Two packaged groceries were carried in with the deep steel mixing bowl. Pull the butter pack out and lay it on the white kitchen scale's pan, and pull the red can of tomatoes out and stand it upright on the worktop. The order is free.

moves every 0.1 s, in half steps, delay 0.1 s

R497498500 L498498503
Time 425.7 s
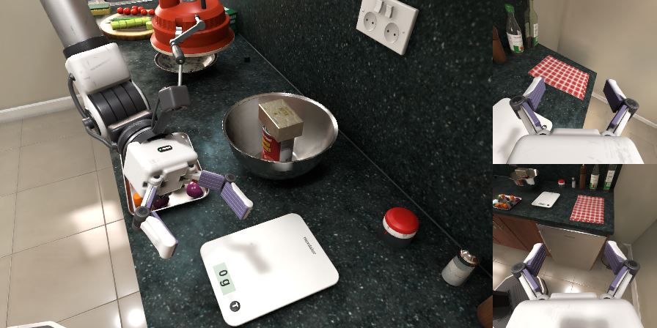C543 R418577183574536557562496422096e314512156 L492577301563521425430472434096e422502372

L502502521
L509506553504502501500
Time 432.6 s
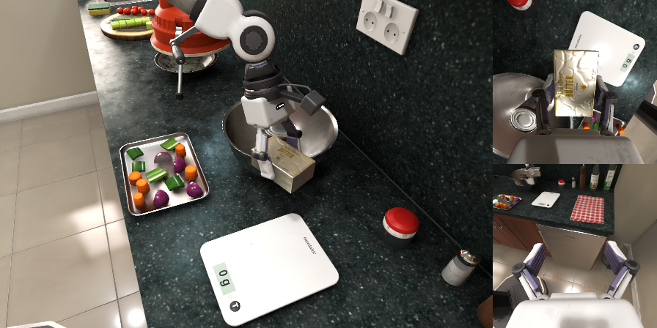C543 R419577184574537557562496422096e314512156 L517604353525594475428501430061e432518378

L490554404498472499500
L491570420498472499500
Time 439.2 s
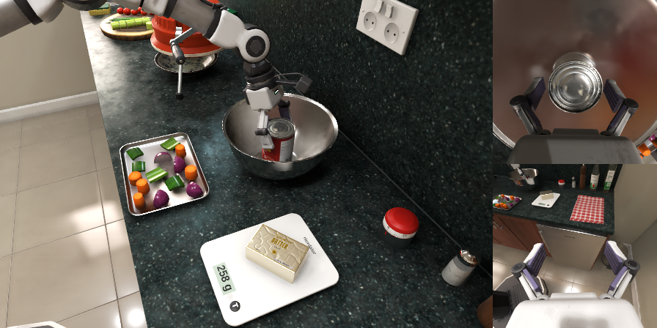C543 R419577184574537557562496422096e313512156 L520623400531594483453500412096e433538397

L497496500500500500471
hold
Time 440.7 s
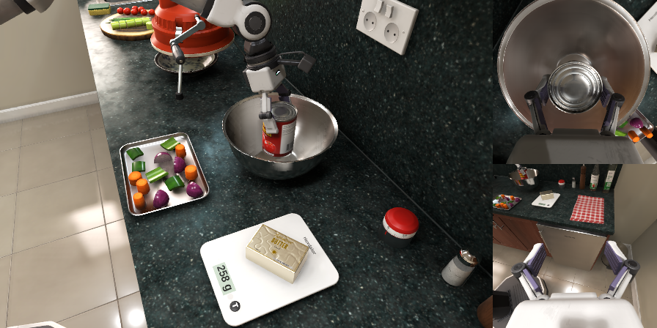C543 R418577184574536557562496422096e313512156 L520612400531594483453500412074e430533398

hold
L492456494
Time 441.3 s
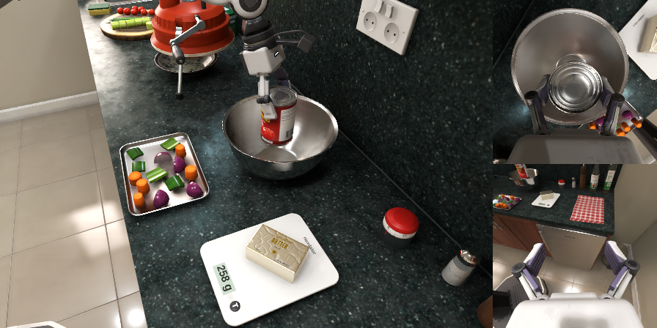C543 R419577184574536557562496422096e313512156 L518599398531593483451500413074e426526400

L434428431500518500500
L425452419498520499500
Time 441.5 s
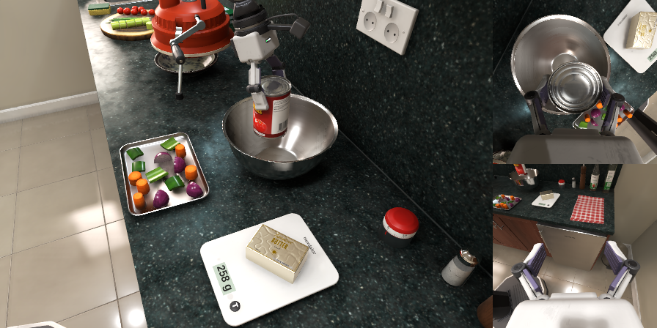C543 R419577184574536557562496422096e313512156 L513591392530594482447501415074e421521402

L420468416499520502500
L418486412499520502500
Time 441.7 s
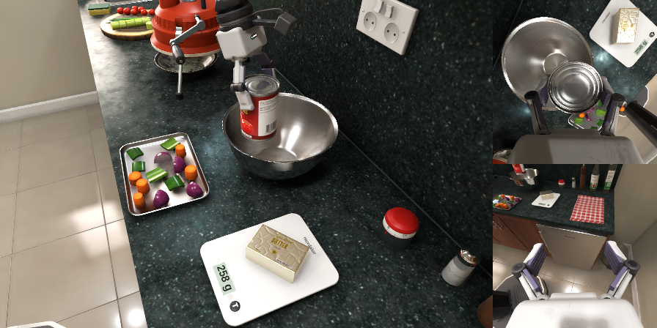C543 R419577184574536557562496422096e314512156 L506587384530593480442501419074e415516405

L418498412499522502500
L418516415499522502500
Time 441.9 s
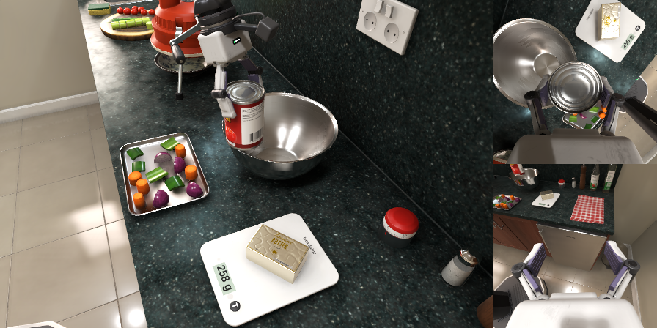C543 R419577184574537557562496422096e314512156 L498586376528594478436501423074e410513407

L421530419499522502500
L428554426497520500500
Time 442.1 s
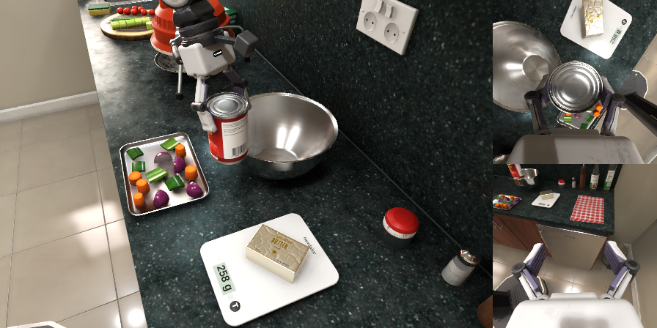C543 R419577184574537557562496422096e314512156 L491588367526594476431501428074e407512408

L438572436497520500500
L452590453499518502500
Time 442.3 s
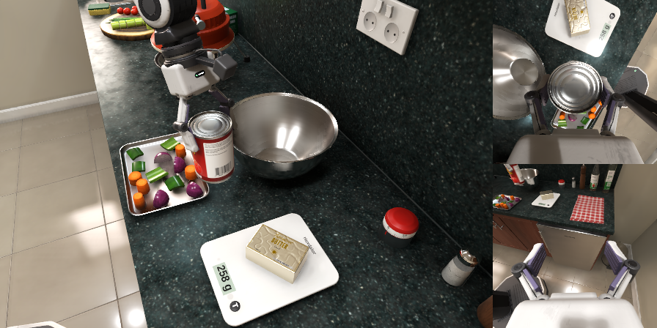C543 R418577184574536557562496422096e314512156 L484594360525593474426501432074e407511408

L466600468499516502500
L478598482499510502500
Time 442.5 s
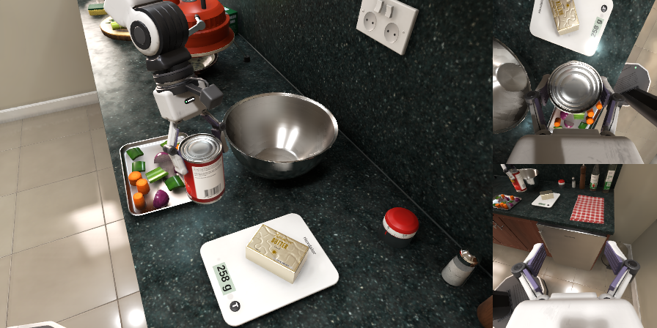C543 R418577184574537557562496422096e314512156 L481603356523594473422500437074e409513408

L486588492500506500500
L490568497
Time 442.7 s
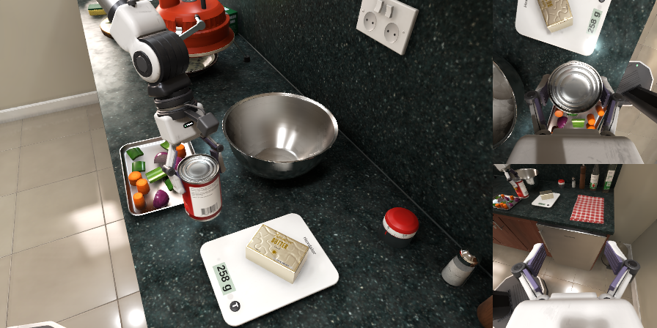C543 R419577184574537557562496422096e314512156 L479613354521594472421500439074e413516407

L493550500
L494532501
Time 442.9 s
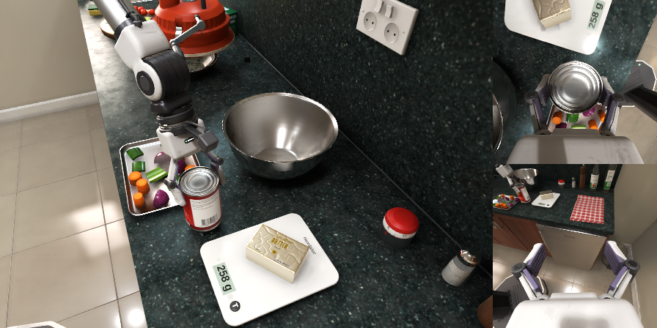C543 R419577184574537557562496422096e314512156 L479620354521594472420500440074e416519405

L494522501
hold
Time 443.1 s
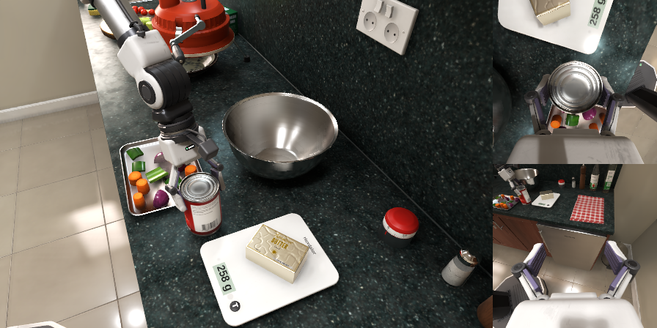C543 R419577184574537557562496422096e314512156 L479624354521594472420500440074e418520404

hold
hold
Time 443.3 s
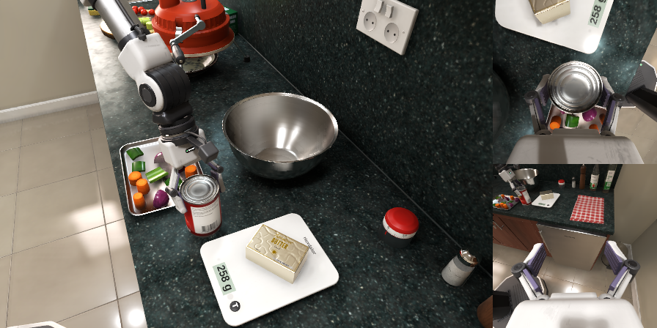C543 R419577184574536557562496422096e314512156 L479624354521594472420500440074e419521404

L497502500500500500522
hold
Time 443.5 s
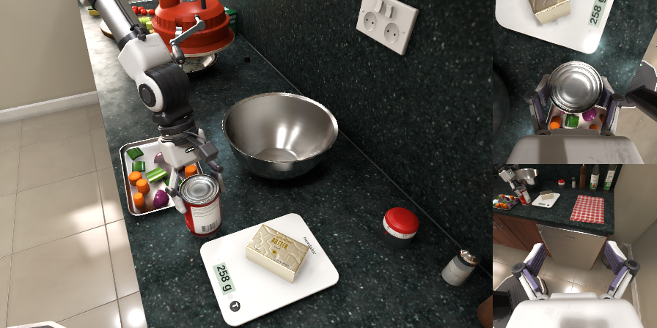C543 R418577184574536557562496422096e314512156 L479624354521594472420500440074e419521404

hold
L497498500
